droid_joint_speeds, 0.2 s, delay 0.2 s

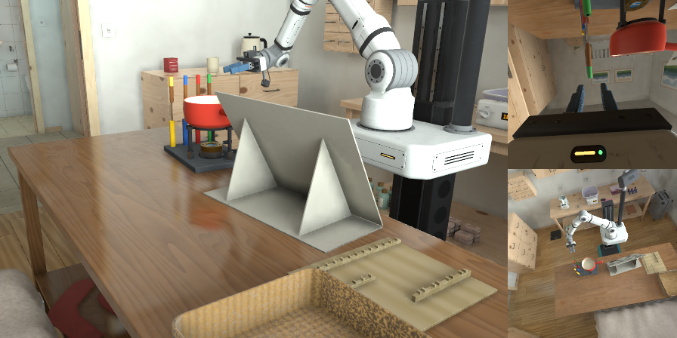R joints 91 42 100 79 86 37, 266 -531 262, 98 9 -18, -9 100 0, 30. Torso joints 513. Base. Camera 1126 914 449, -53 -79 -31, -83 55 1

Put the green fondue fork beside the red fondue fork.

[0.01, -0.05, 0.00, -0.08, -0.07, 0.04, 0.73, 0.000, 0.000, 0.000, 0.00]
